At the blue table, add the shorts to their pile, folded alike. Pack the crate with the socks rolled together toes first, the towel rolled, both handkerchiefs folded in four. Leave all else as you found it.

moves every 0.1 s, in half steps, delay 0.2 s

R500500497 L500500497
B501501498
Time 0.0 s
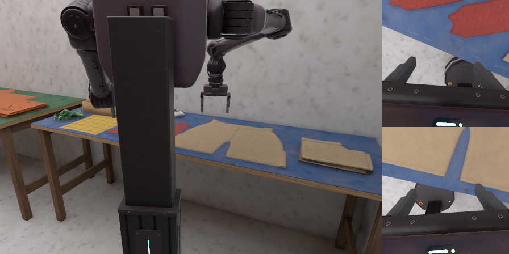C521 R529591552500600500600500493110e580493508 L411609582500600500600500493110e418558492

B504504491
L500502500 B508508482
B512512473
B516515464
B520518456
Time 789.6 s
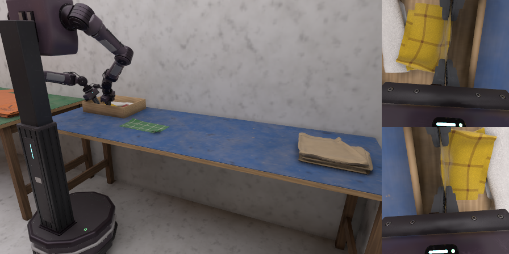C521 R347633710484590540538468587003e403532633 L328632719541590516463533413003e260559639

R498508496496500502500 L500508497495500503500
R498510496492500504500 L498512496492500504500
R498512496491500505500 L497514495489500504500
R499514494489500504500 L497514495489500504500
R498514493489500504500 L498514493491500505500
R497512495492500504500 L498512496492500504500
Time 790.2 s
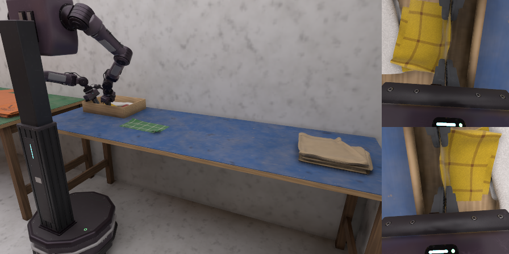C521 R347635710481592534539475589003e401533634 L327635718538592510462526411003e263558642

R498510496495500503500 L498508496493500505500
L500504497496500502500
hold
hold
R500502497498500499508 L500502497500500500510
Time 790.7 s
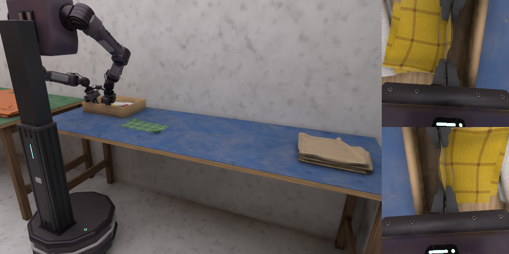C521 R347637709478593529539481590003e399533635 L327637717536593504461519410003e265558644

L500502497500500500509
hold
hold
hold
hold
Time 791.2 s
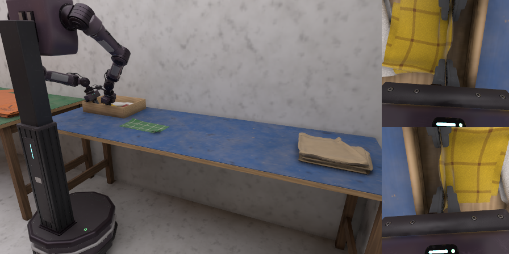C521 R347637709479594528539481590011e398533636 L327637717536593504461519410011e265558644

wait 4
R500498497 L500496497
R499492494 L498492496
R499486494 L498488493
R498484493 L496484492
R496482492 L496480492
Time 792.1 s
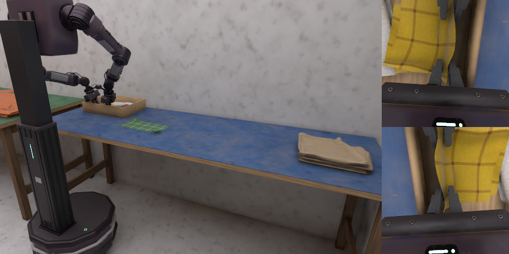C521 R347635708479593529539481590011e400533635 L327635717536593504461519410012e265558643

R498480490 L496480492
R496478492 L498480490
R496478492e516488500 L498478490
R498474493e516486503 L497474495
R498468496499500502503 L498468496499500502503e520500488
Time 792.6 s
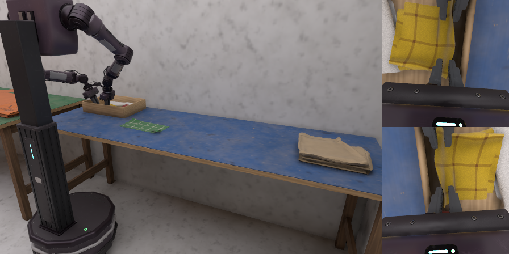C521 R346629706479593529539481590011e404531634 L326629715536593505462519410012e265559640

R502458501 L502458501
R503450505499500502507 L503450505497500500506
R504446508496498502500 L504446508496500502500
R504448511494498501500 L505448509496500502500
R503470505496500502500 L503470505e531494523
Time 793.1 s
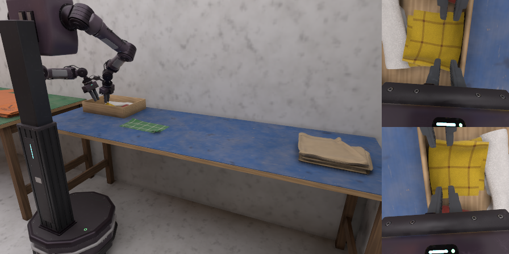C521 R346617707478594527539483590018e408526635 L326617716535594503461517409018e274558638

R500490500 L502490501499502502500e489500532
Le465500539
Le455498538
Le451496537
Le448494540
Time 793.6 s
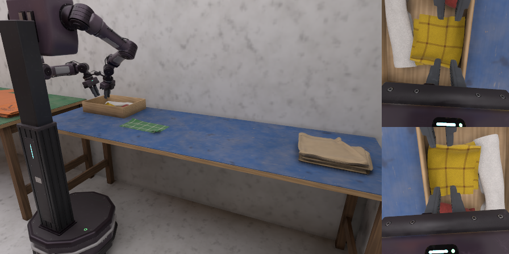C521 R347612708477594525539485591018e409525636 L327612717534594502461516409018e271558646

Le447490542
Le447486542
Le449482543
Le450478545
Le453474544
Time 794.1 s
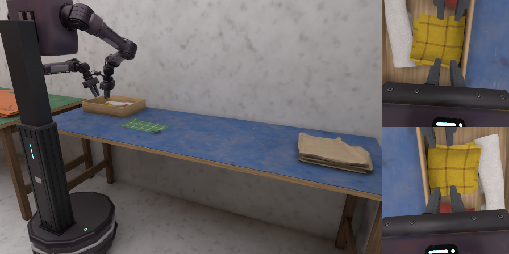C521 R347613708477594525539485591018e409525636 L327612717534594502461516409018e256555657

Le457472545
Le459468547
Le465466546
Le469464544
Le473462545
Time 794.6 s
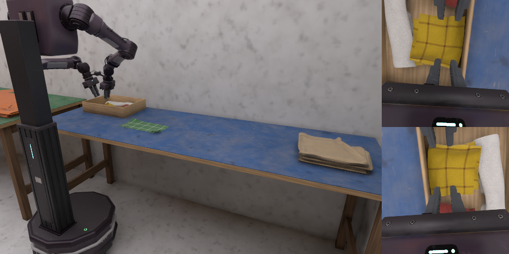C521 R347613708477594525539485591018e409525636 L327612717534594501461516409018e244547669

R500500497500500500503 L500500497498500499503e477460543
R502490501 L500490500e489470532
R503480505497500500500 L502478504499500502500e503484521
R502482504 L503482503499500502500
R502492501500500500503
